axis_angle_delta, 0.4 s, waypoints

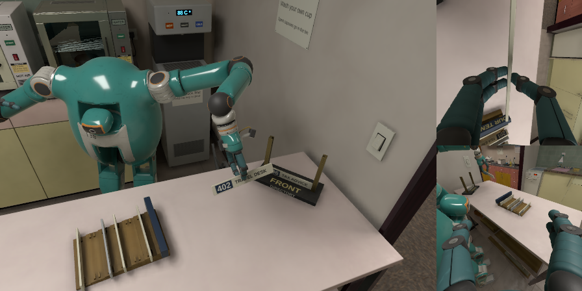R 276 -283 322, 41 86 -31, 91 -42 3, 126, tips 0 -75 146, 12 74 147, -12 74 147. L 414 554 236, 31 34 -89, 86 29 41, 0, tips 0 9 145, 12 -9 146, -12 -9 146. Base. Camera 1062 475 842, -80 0 -61, -3 100 4

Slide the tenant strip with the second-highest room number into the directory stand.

right position: 0.0 0.0 0.1
left position: -6.3 8.8 1.0; rotation: 0.27 0.51 -0.82 26.0; gripper: 0.1; thumb: 0.0 -2.2 -1.2; index: 0.0 1.7 -0.8; middle: 0.0 1.6 -0.8
base: 0.0 0.0 0.0
